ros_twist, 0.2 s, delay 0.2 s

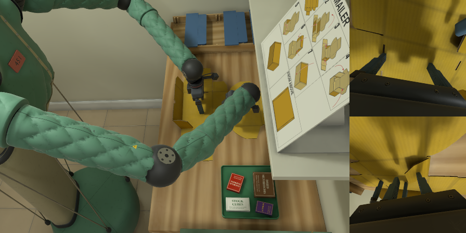R 798 34 43, -42 31 -86, -13 -95 -27, 45. L 720 138 16, 13 -2 -99, -14 -99 0, 110. Base. Camera 649 -812 1161, -4 61 -79, 99 -9 -12

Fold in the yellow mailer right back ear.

right_twist: {linear: {x: 0.007, y: -0.072, z: -0.001}, angular: {x: -0.29, y: 0.60, z: 0.10}}
right_gripper: {position: 0.045}
left_twist: {linear: {x: 0.000, y: 0.000, z: 0.000}, angular: {x: 0.00, y: 0.00, z: 0.00}}
left_gripper: {position: 0.110}
cmd_vel: {linear: {x: 0.000, y: 0.000}, angular: {z: 0.00}}
